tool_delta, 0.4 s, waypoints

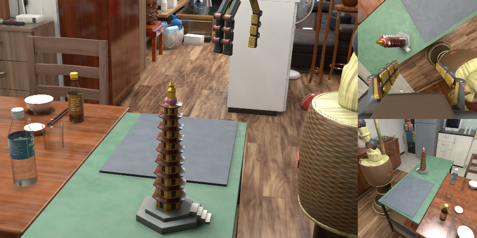R 144 225 1045, -2 100 -2, 66 3 75, 110. Base. Camera 649, 1 37 93, 100 -2 0

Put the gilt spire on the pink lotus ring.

R498503501499499500500 B500500500
